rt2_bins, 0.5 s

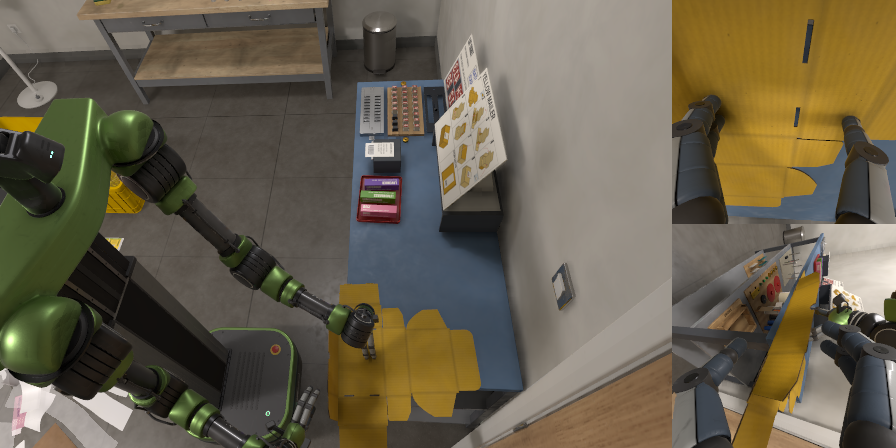R 425 -191 856, 33 88 -35, 13 32 94, 82, tips 0 -51 146, 12 49 147, -12 49 147. L 591 30 817, 13 -1 -99, 0 100 -1, 126, tips 0 76 145, 12 -75 146, -12 -75 146. Base. Camera 620 -424 2155, -10 54 -83, 100 4 -9

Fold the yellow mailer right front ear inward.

0 156 117 136 128 128 135 87 128 128 128 128 128 128 128 128 128 128 128 128 128 128 128 16 128 128 128 128 128 128 128 128 128 128 128 128
